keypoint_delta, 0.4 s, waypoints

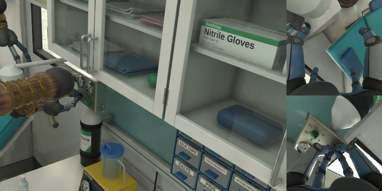R -261 669 1416, 77 1 64, -64 -10 76, 7, tips 0 -13 177, 14 2 178, 3 13 178, -11 -2 177. L -590 554 1445, 10 100 1, -63 7 -77, 195, tips 0 110 179, 110 0 179, 0 -110 179, -110 0 179. Camera 1055, 4 41 91, 100 -9 0

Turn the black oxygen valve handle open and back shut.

R499501499491510509507486490t500524484i466496475m496467474r532504476 L500500499500500501500499501
